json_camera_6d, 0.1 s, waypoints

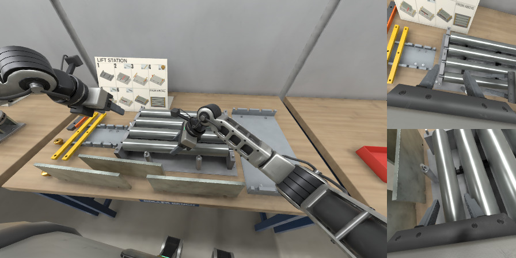R -75 66 524, -59 52 61, 8 -72 69, 60. L -275 -61 431, 7 19 98, 99 9 -9, 58. Base. Head 11 46. Camera 503, 0 -70 -72
{"right": {"position": [-0.075, 0.066, 0.524], "rotation": [-0.802, -0.459, -0.382, 0.080, -0.717, 0.693], "gripper": 0.060}, "left": {"position": [-0.275, -0.061, 0.431], "rotation": [0.106, -0.978, 0.180, 0.992, 0.092, -0.086], "gripper": 0.058}, "base": [0.000, 0.000, 0.000], "head": [0.200, 0.801]}

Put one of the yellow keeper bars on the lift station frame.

{"right": {"position": [-0.023, 0.036, 0.478], "rotation": [-0.780, -0.565, -0.270, 0.268, -0.691, 0.671], "gripper": 0.060}, "left": {"position": [-0.357, -0.053, 0.475], "rotation": [0.110, -0.978, 0.179, 0.992, 0.095, -0.088], "gripper": 0.036}, "base": [0.000, 0.000, 0.000], "head": [0.200, 0.801]}
